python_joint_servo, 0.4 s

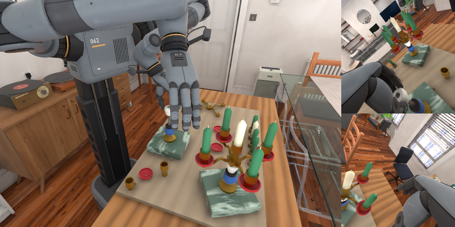R joints 96 54 -74 81 -113 95 -96, 639 -136 339, 0 0 -100, 76 -65 0, 96, tips 17 -13 122, 29 106 123, 6 107 125, -18 107 121. L joints 101 48 -90 119 -116 84 -70, 449 12 210, 2 0 -100, -97 -26 -1, 27, tips 17 -23 123, 25 -66 125, 6 -67 125, -14 -43 56. Torso joints 741. Base. Camera 869 -441 567, -57 63 -53, 75 67 -1
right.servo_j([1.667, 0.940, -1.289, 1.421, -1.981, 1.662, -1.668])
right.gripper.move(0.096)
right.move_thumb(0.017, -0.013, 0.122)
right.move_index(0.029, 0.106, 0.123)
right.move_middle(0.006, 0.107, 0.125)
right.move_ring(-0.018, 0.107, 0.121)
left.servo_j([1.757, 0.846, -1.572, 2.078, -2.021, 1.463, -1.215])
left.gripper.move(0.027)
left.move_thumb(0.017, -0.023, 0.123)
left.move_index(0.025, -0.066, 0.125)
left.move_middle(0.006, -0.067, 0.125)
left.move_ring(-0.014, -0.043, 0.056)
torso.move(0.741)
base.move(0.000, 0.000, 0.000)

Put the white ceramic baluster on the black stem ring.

left.servo_j([1.744, 0.832, -1.585, 2.076, -2.043, 1.457, -1.199])
left.gripper.move(0.012)
left.move_thumb(0.019, -0.037, 0.120)
left.move_index(0.025, -0.060, 0.123)
left.move_middle(0.006, -0.059, 0.122)
left.move_ring(-0.013, -0.042, 0.056)
